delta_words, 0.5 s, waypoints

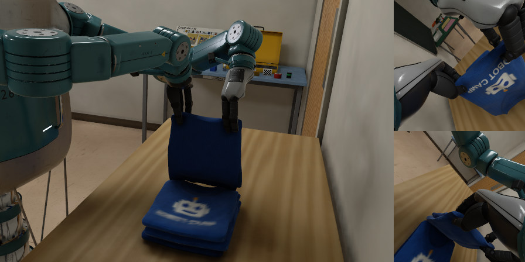R -20 292 896, 10 99 2, 23 -5 97, 5, tips 15 38 123, 21 57 125, 4 59 126. L 103 292 866, 10 100 3, 24 -5 97, 1, tips 17 -40 124, 21 -57 126, 4 -55 125. Base. Camera 535, 2 34 94, 100 -7 0

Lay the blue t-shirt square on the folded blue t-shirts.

R left 7 down 31 near 30 tipaway 4 ccw 1 tipright 1 close 5t505536481i498475488m501485493 L left 7 down 32 near 31 tipaway 4 ccw 1 tipright 1 close 1t504464480i498527487m501512493 B500500500
